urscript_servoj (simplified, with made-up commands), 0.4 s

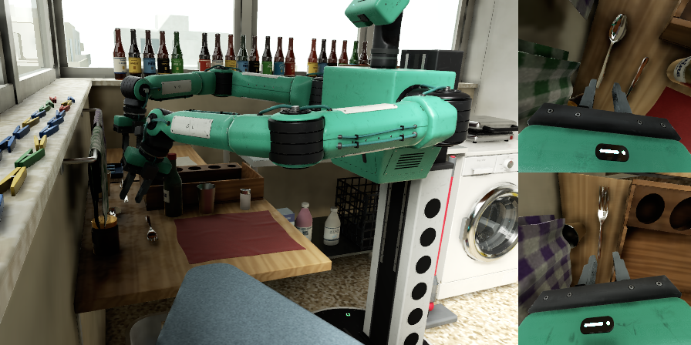R joints 96 49 -96 80 -89 82 -73, 705 -366 133, 12 1 -99, -96 -25 -11, 30. L joints 87 7 -92 71 70 -66 -15, 739 -83 96, 41 -20 -89, -91 -15 -39, 30. Torso joints 591. Camera 828 925 450, -38 -88 -28, -92 39 3
right: servoj([1.6698, 0.8505, -1.6830, 1.3914, -1.5578, 1.4384, -1.2803])
right: rq_move(186)
left: servoj([1.5210, 0.1308, -1.6060, 1.2444, 1.2205, -1.1519, -0.2696])
left: rq_move(185)
set_torso([0.591])

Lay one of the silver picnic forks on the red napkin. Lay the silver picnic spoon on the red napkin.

right: servoj([1.6152, 0.8236, -1.6911, 1.3444, -1.5919, 1.3718, -1.0797])
left: servoj([1.4712, 0.0378, -1.6390, 1.1176, 1.1485, -1.0195, -0.4645])
